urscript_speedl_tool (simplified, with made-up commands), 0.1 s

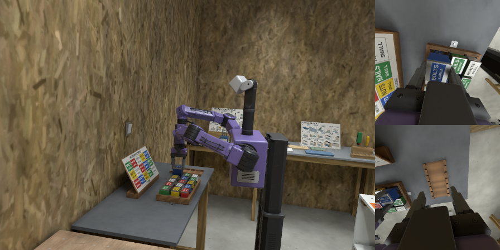R -19 462 2155, 0 100 0, 23 0 97, 64. L -28 577 1899, 0 100 0, 97 0 -22, 55. Base. Camera 682, 1 16 99, 100 -5 0

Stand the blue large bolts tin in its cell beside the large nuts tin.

right: speedl(in_tool([0.000, 0.000, 0.000, 0.00, 0.00, 0.00]), a=5)
right: rq_move(82)
left: speedl(in_tool([0.005, -0.001, 0.040, 0.00, 0.00, 0.00]), a=5)
left: rq_move(129)
set_base([0.000, 0.000, 0.00])
